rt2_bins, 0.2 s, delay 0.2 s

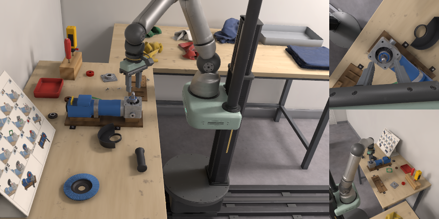R 402 281 164, 0 0 -100, 71 71 0, 42. Camera 418 1464 847, -11 -83 -55, -99 7 8

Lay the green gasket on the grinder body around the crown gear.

0 132 126 128 128 128 125 158
